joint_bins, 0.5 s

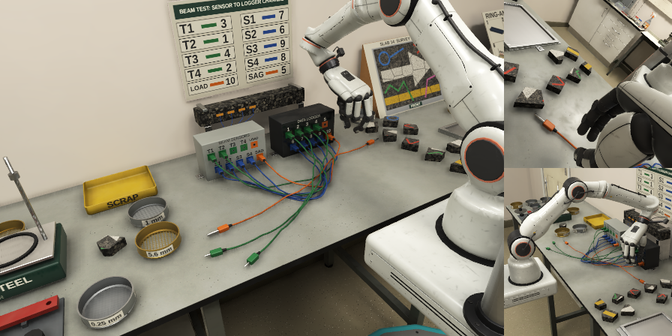R joints 7 45 70 -58 124 117, 603 -148 89, 1 -3 -100, -96 -27 0, 20, tips 21 46 177, 34 87 178, 9 87 178, -14 57 93, -30 55 84. Torso joints 468. Base. Camera -204 583 539, 80 -35 -49, -44 -89 -9

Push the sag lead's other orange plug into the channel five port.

141 141 116 141 139 154 37 128 128 128 128 128 128 128 128 128 128 128 128 128 128 128 128 128 128 128
